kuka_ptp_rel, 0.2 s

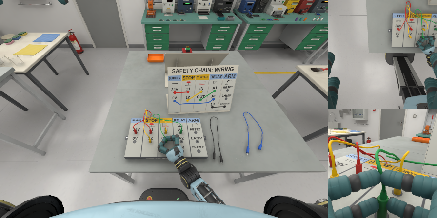R joints -24 10 -31 95 6 21 76, 397 -2 925, 86 50 -1, 50 -86 7, 0, tips 19 -8 108, 19 6 107, -19 12 108, -19 -11 108. L joints 153 23 -138 52 -39 115 -74, 467 272 1468, 0 0 -100, 0 -100 0, 112, tips 19 66 131, 19 -66 131, -19 -66 131, -19 66 131. Torso joints 831. Base. Head 0 53. Camera 124 1 1524, 61 0 -80, 0 -100 0

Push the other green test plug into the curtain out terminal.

R: PTP_REL {A1 -0.54, A2 0.13, A3 0.06, A4 0.99, A5 -0.01, A6 -0.42, A7 -0.20}
R: GRIP(33.3)
R: SET_thumb({thumb_x 0.0, thumb_y -11.1, thumb_z 2.5})
R: SET_index({index_x 0.0, index_y 14.1, index_z 3.0})
R: SET_middle({middle_x 0.0, middle_y 12.2, middle_z 3.5})
R: SET_ring({ring_x 0.0, ring_y -12.9, ring_z 3.4})
L: PTP_REL {A1 0.30, A2 0.21, A3 0.00, A4 0.48, A5 0.02, A6 -0.09, A7 0.19}
